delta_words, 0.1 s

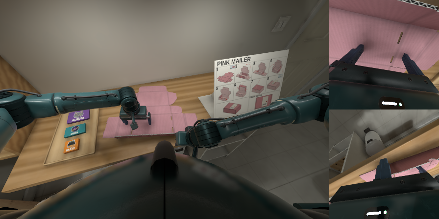R 77 493 230, -20 93 32, -98 -19 -6, 0. L -137 517 349, 0 99 13, -100 0 -1, 110. Base. Head 0 50. Camera 532, 0 76 65, 100 0 0

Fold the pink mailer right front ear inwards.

R right 16 down 9 away 4 tipaway 1 tipright 1 open 1 L left 3 down 16 near 4 tipnear 1 cw 1 tipleft 1 open 1 B500500500 E501499
